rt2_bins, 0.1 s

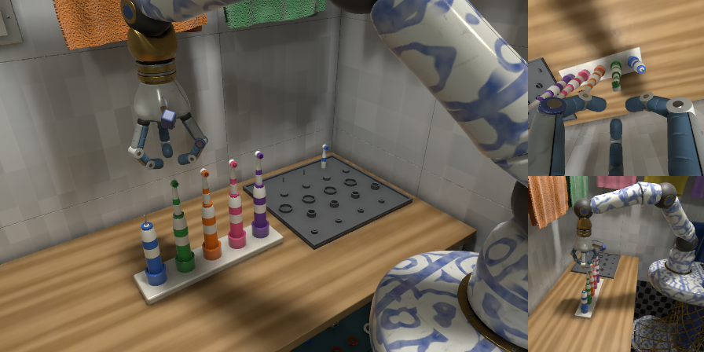R 554 269 242, 1 0 -100, 71 71 1, 30, tips 0 -23 132, 20 12 132, -20 11 132. Base. Camera -53 477 567, 72 -48 -50, -56 -83 -2

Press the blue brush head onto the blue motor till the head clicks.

0 136 114 126 128 128 128 201 128 128 128 128 128 128 128 128 128 128 128 128
